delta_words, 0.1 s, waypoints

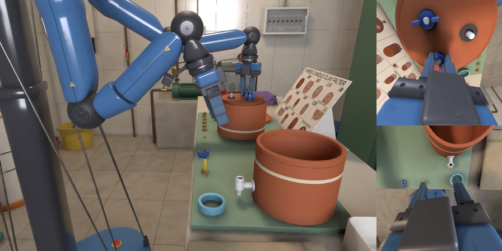R 76 196 627, 35 94 1, 13 -4 -99, 62. L 248 232 1087, 0 100 0, -88 0 47, 25. Base. Camera 1223, 0 33 94, 100 1 0

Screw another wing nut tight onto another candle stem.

R right 0 L up 1 cw 15 close 5 B500500500
